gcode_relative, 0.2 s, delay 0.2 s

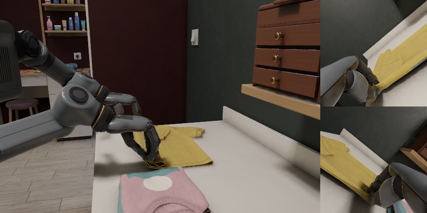R 581 -39 39, 34 14 -93, 87 34 37, 0, tips 15 38 124, 24 50 125, 6 52 125, -13 48 121. L 480 215 38, 33 15 -93, -87 -33 -37, 0, tips 16 -37 124, 24 -52 125, 6 -51 126, -13 -48 121. Base. Camera 706 -634 310, -15 96 -24, 99 15 -1

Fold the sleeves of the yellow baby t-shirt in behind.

T1 G91 G1 X-6.5 Y-2.3 Z-4.7 A-0.6 B0.9 C0.0 S0.0
T2 G91 G1 X-6.2 Y-2.3 Z-3.4 A0.0 B0.4 C0.0 S0.0
